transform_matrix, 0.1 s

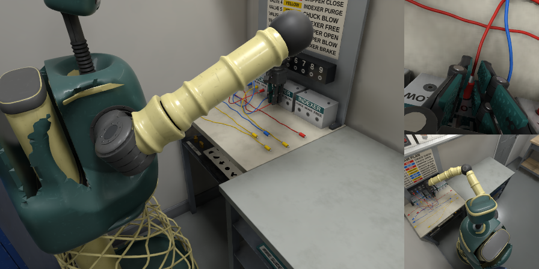R 803 50 917, 0 0 -100, -1 100 0, 12. Base. Camera -24 -911 1585, 35 75 -56, 88 -47 -9
matrix: -1.000 -0.010 0.004 0.803 -0.010 1.000 0.003 0.050 -0.004 0.003 -1.000 0.917; gripper: 0.012
base: 0.000 0.000 0.000

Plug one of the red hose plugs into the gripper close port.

matrix: -1.000 -0.008 0.004 0.802 -0.008 1.000 0.002 0.050 -0.004 0.002 -1.000 0.917; gripper: 0.024
